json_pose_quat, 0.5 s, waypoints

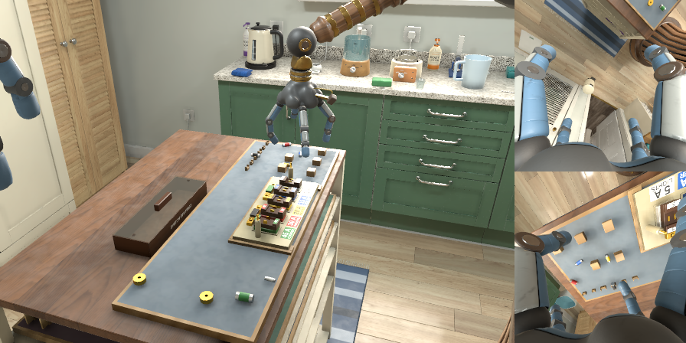R 600 -440 115, 0 0 -100, 85 52 0, 133, tips 0 -80 179, 145 0 158, 0 72 179, -147 0 157. L 522 552 511, 0 0 -100, 0 -100 0, 195, tips 0 110 179, 110 0 179, 0 -110 179, -110 0 179. Base. Camera 92 719 664, 44 -77 -46, -87 -48 -2
{"right": {"position": [0.600, -0.440, 0.115], "rotation": [0.002, -0.490, -0.872, -0.001], "gripper": 0.133, "thumb": [0.000, -0.080, 0.179], "index": [0.145, 0.000, 0.158], "middle": [0.000, 0.072, 0.179], "ring": [-0.147, 0.000, 0.157]}, "left": {"position": [0.522, 0.552, 0.511], "rotation": [0.001, -1.000, 0.000, 0.001], "gripper": 0.195, "thumb": [0.000, 0.110, 0.179], "index": [0.110, 0.000, 0.179], "middle": [0.000, -0.110, 0.179], "ring": [-0.110, 0.000, 0.179]}, "base": [0.000, 0.000, 0.000]}

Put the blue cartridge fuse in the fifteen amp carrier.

{"right": {"position": [0.621, -0.506, 0.072], "rotation": [0.001, -0.577, -0.817, 0.002], "gripper": 0.095, "thumb": [0.000, -0.062, 0.179], "middle": [0.000, 0.049, 0.179], "ring": [-0.146, 0.000, 0.157]}, "left": {"rotation": [0.004, -1.000, 0.000, 0.000]}, "base": [0.000, -0.001, 0.001]}
